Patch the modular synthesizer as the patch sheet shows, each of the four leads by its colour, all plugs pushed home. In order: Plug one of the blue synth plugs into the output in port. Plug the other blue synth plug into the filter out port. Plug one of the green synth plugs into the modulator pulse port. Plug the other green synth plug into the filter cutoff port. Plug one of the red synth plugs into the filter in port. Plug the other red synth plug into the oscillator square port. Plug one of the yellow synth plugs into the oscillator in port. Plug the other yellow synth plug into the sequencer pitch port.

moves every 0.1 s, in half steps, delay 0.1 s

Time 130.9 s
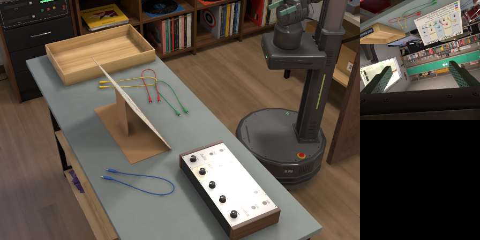C539 R609734725409527470525479405110e633658804

hold
B501502501
B504507504
B508514508
B511521513
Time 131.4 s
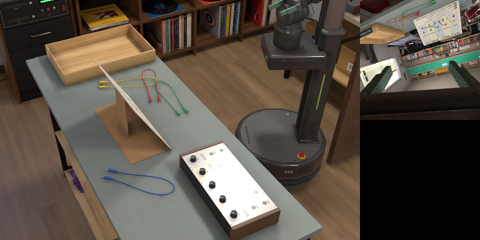C539 R608733723409527469526479406110e633658803

B515528517
B518534520
B521540524
B524545527
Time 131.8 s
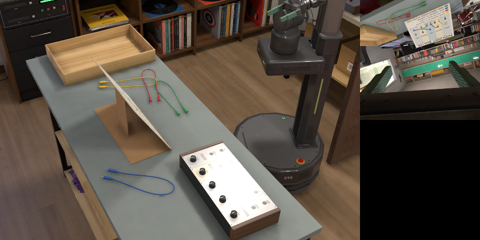C539 R605734707411527464531479407110e626658790

B527550530
B528554532
B529557534
B531560536
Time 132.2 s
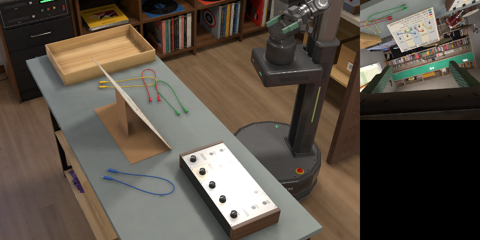C539 R602734683414527457538479410110e615658765

B532562537
R499500498 B533563538
B533563538
B532562537
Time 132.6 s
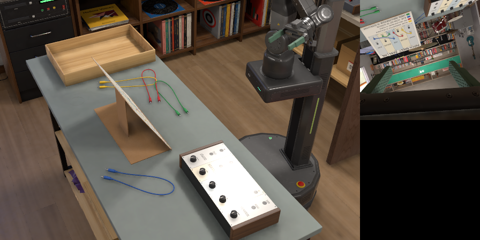C539 R601734645420527447549479416110e605658732

B531561536
B530558535
B529555533
B527552531
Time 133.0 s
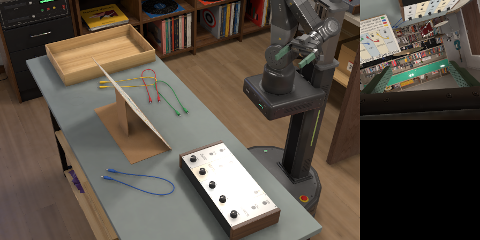C539 R603734617425527439557479421110e598658700

B525548529
B523542526
B520537522
B516531518
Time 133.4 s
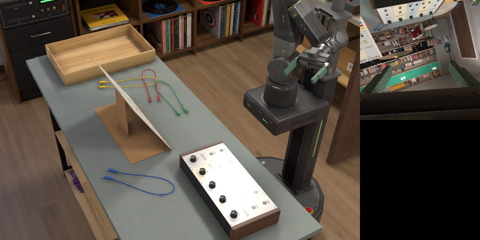C539 R609734588432527432564479426110e595658673

B513524515
B510517511
B506510506
hold
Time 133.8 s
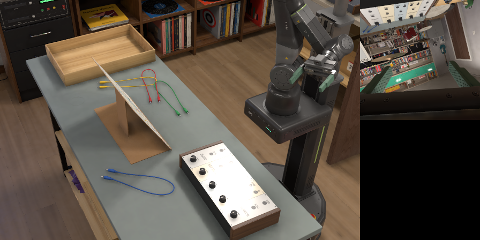C539 R612734577434527430567479429110e595658659

hold
hold
hold
hold
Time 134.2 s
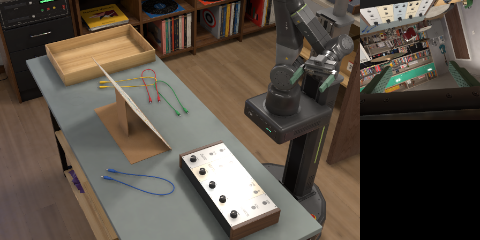C539 R612733577434527429567479429110e595658658

R486504500501508497460
R468510500501518497460
R452516501499526496460
R441520502500534493460
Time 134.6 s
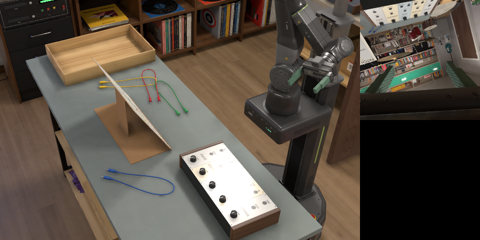C539 R607735577429528436561478424089e597658658

R429524502499544491460
R425526503498552489463
R423528504494554487500
R424528506491556487500
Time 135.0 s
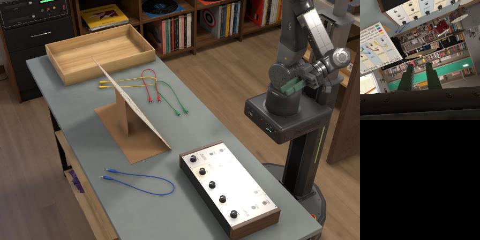C539 R592740577414533462529473408022e607657654

R424528506489556488500
R424528506488556489500
R423528504483556490500
R423530504480558489500
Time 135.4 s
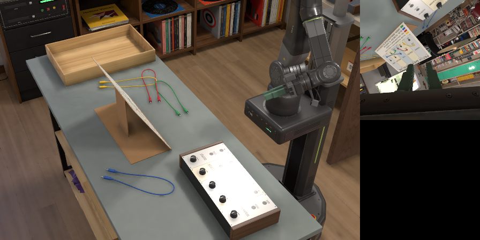C539 R575747578408540497487464408022e616656642

R421532505479558490500
R419532502476558492500
R418532500472558495500
R415534500471558496500
